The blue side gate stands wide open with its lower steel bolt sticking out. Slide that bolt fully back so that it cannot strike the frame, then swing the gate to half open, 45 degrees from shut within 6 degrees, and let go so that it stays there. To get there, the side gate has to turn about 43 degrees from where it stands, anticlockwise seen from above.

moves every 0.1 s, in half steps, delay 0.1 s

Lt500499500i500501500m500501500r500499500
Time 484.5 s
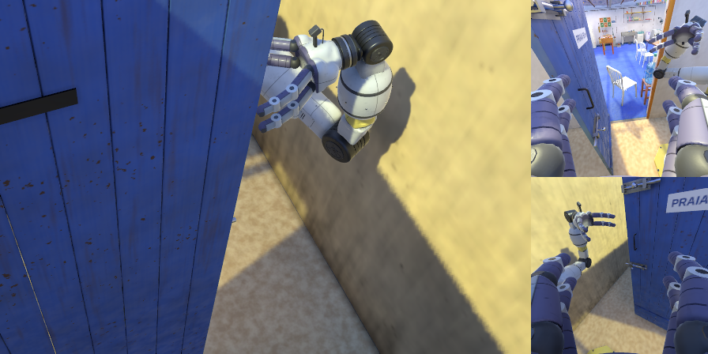C554 R410775550587521455451513414202t529383735i529616735m471616735r471384735e309866552 L528775520409522463464508593202t529617735i529383734m471383734r471617734e619873565

L500510498500498498500t500488500i500512500m500512500r500488500
L499524494503494496500i500512500m500512500r500488500
L498546487505490495500t500490500i500511500m500511500r500489500
L499570482509486493500t500494500i500511500m500511500r500489500
L504586478510484490500t500495500i500511500m500511500r500489500
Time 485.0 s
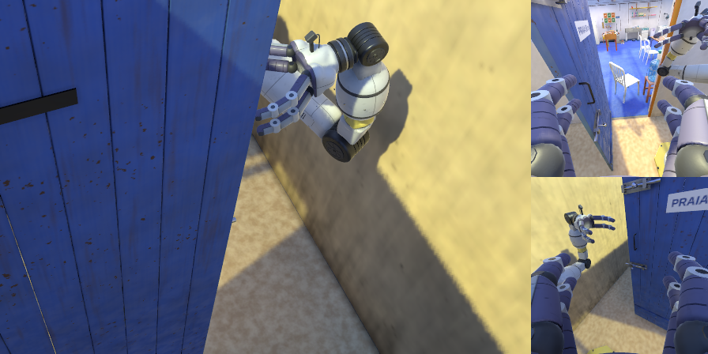C554 R410775550587521455452513414202t529383735i529616735m471616735r471384735e309866552 L528784517413526458458506591177t529602735i529400735m471400735r471600735e620878569

L508596477510484488500t500494500i500511500m500511500r500489500
L510598477510484488500t500493500i500511500m500511500r500489500
L510602477512484488500t500492500i500511500m500511500r500489500e500550533
L514598480512484488500t500492500i500511500m500511500r500489500e499546530
L516598480512484488500t500492500i500511500m500511500r500489500
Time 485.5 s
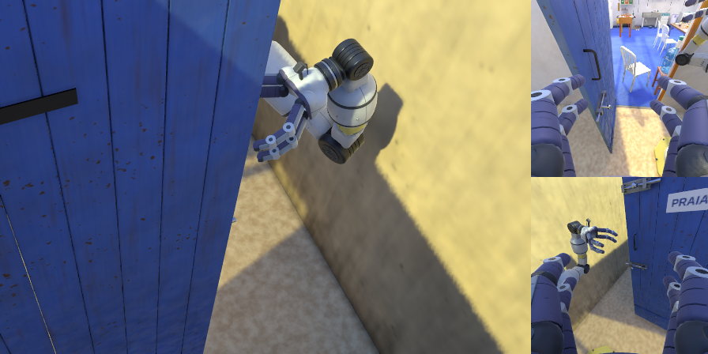C554 R410775550587521455452513414202t529383735i529616735m471616735r471384735e309866552 L530808511421535449447503585150t529591735i529416735m471416735r471584735e620890576

L518596481510486488500t500491500i500511500m500511500r500489500
L520596481510486488500t500491500i500512500m500512500r500488500
L520598479510486488500t500491500i500512500m500512500r500488500
L520596477510486490500t500490500i500505500m500505500r500495500
L521596475510486490500t500490500i500505500m500505500r500495500e490544535
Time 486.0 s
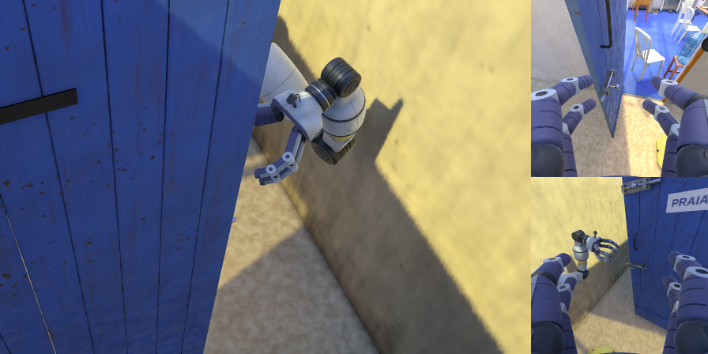C554 R410775550587521455452513414202t529383735i529616735m471616735r471384735e309866552 L536837505433546442435501576115t529575735i529434735m471434735r471566735e617908588

L523594474510486490500t500490500e490542535
L519594471510486490500t500501500e492536535
L518592467510486490500t500495499i500511499m500511499r500489499e494530535
L513588458510486490500t500495500i500501500m500501500r500499500e495524530
L509584449508486489500t500492499i500507499m500507499r500493499e497516520
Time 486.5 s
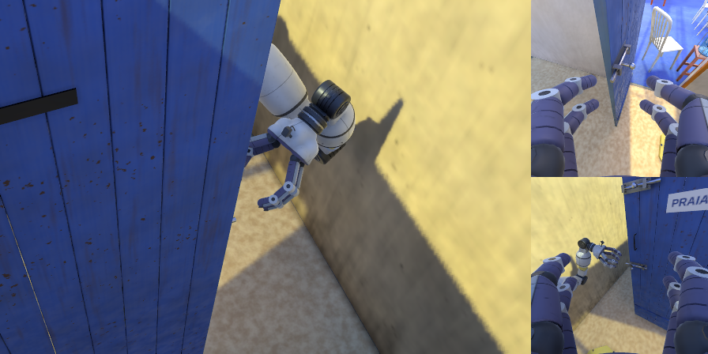C554 R410775550587521455452513414202t529383735i529616735m471616735r471384735e309866552 L542862496443555439427500568097t529565734i529442734m471442734r471558734e613919597

L502568443508486491500t500498500i500495500m500495500r500505500e499504506
L492548442505488493500e502490490
L487524449503492494500e503482480
L488510463503494496500e502484478
L492500478500496498500
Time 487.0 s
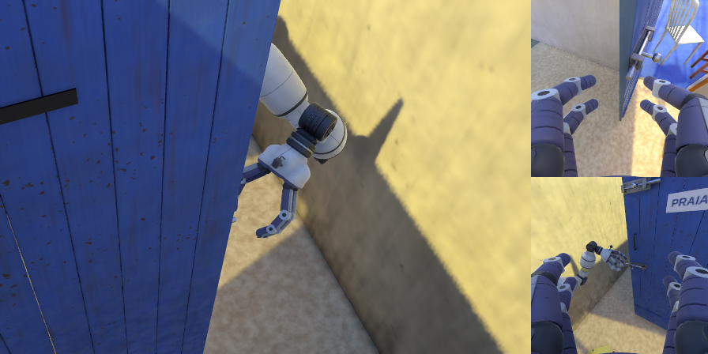C554 R410775550587521455451513414202t529383735i529616735m471616735r471384735e309866552 L541874482451562438422501562099t529563734i529438734m471438734r471562734e613918595

hold
hold
hold
hold
hold
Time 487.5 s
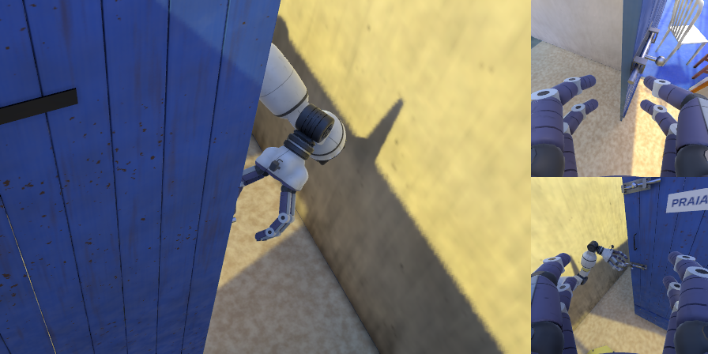C554 R410775550587521455452513414202t529383735i529616735m471616735r471384735e309866552 L540874481452562438421501562099t529563734i529438734m471438734r471562734e613918594

L489500494
L476500486
L465502480
L461502477
L465500478
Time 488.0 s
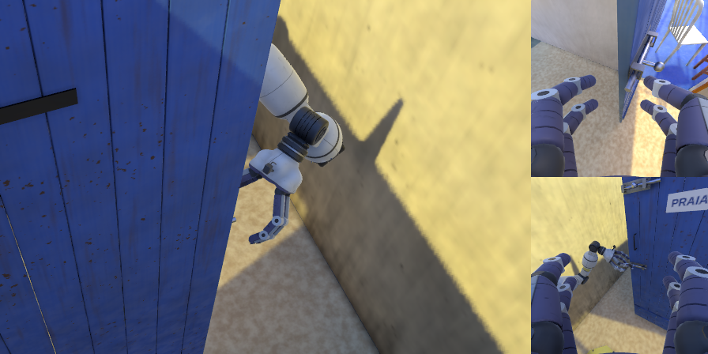C554 R410775550587521455451513414202t529383735i529616735m471616735r471384735e309866552 L535874478452562438421501562099t529563734i529438734m471438734r471562734e613916591

L471500479
L475500481e485504479
L476498484
L474500483
L467500480t501503501
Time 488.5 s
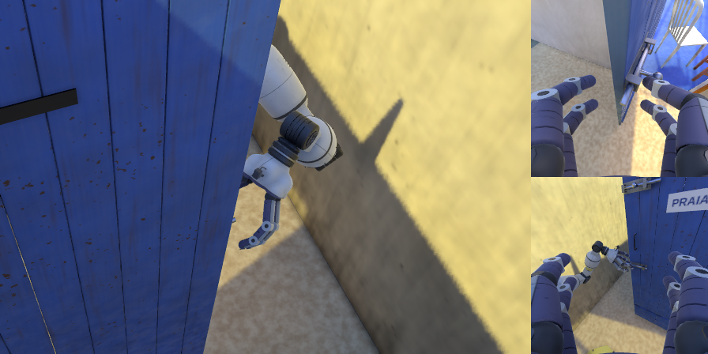C554 R411775550587521455452513414202t529383735i529616735m471616735r471384735e309866552 L529874474452562438422501562097t528561734i529438734m471438734r471562734e610915585

L459500477
R498500500 L457500476t502504501
R500500500 L461500477t502505501
L463500479t502506501e476504474
L467500482e476506475
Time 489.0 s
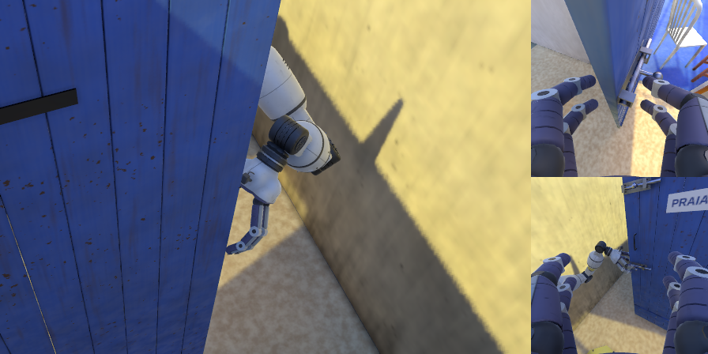C554 R411775551587521455451513414202t529383735i529616735m471616735r471384735e309866552 L520874469451562439422502563097t529561734i529438734m471438734r471562734e607914579

L474500485t502506501
L482500487
Lt503509501
Lt503510501
L484500489t503511501
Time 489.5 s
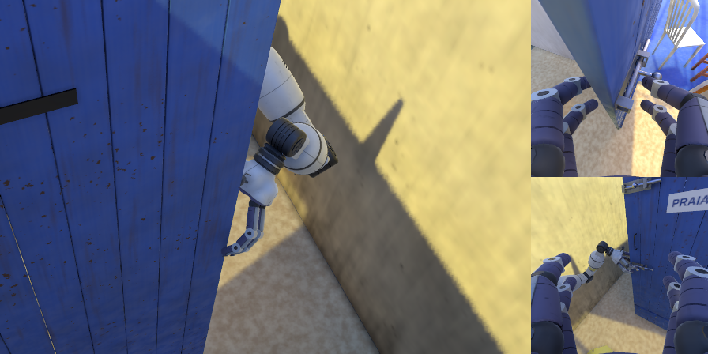C554 R411775551587521455452513414202t529383735i529616735m471616735r471384735e309866552 L518874468450562439424502565095t528559734i529438734m471438734r471563734e605914577

L485500491t504512502
L494500497t504513502
L506498501t504514502
L510484502502494500500t504513501
L512464502502500500500t501501500i500505500m500505500r500495500
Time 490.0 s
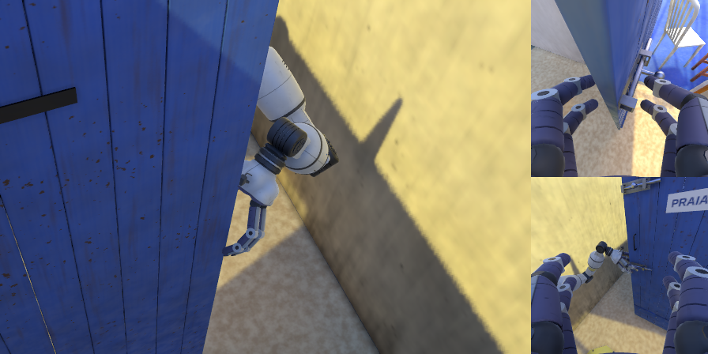C554 R410775550587521454451513414202t529383735i529616735m471616735r471384735e309866552 L519873468450561439424502565106t532570735i529438734m471438734r471563734e606913578

L508440501502508500500t498491499e503458462
R500500500 L508418503502516500500t497490499i500510500m500510500r500490500e499444447
L504404501504520499500t499488500i500505500m500505500r500495500e497430437
L503402496504522499500t500488500i500509500m500509500r500500501
L503418492502524498500t500488500i500510500m500510500r500501500e510418453
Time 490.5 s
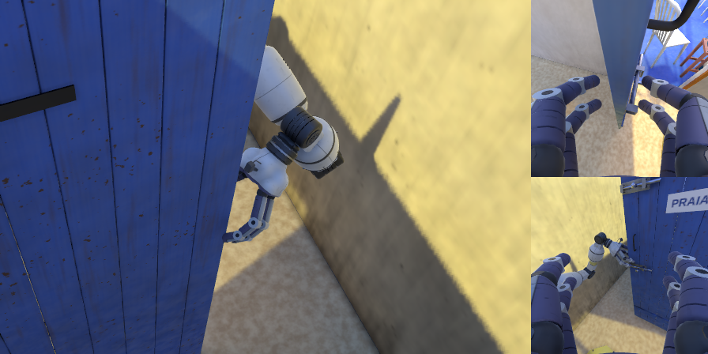C554 R410775550587521455452513414202t529383735i529616735m471616735r471384735e309866552 L520852469442563448434501575081t530554735i529447734m471447734r471556735e606898565

R502502500 L504438490502524500500t500488500i500512500m500512500r500502500e521426473
L504458490502520500500t500488500i500510500m500510500e513448482
L504472490500516502500t500496499i500505499m500505499r500489499e499472484
L501486492498510502500t500496500i500504500m500504500r500495500e501484494
L503494494500506502500t500496500i500504500m500504500r500488500e511486504
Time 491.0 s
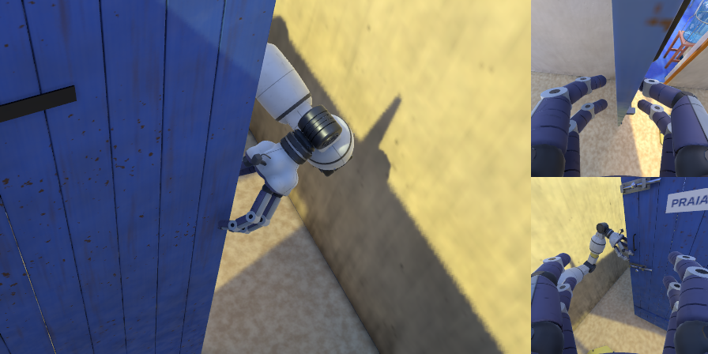C554 R410775550587521455451513414202t529383735i529616735m471616735r471384735e309866552 L520842467435565460447499585055t530541734i529460734m471460734r471553734e608885559

Lr500488500e511490506
Lt500495500i500504500m500504500r500488500
L500502498498500500500i500504500m500504500r500488500
Lt500495498i500506498m500506498r500495498
Lt500490497i500514496m500514496r500489496
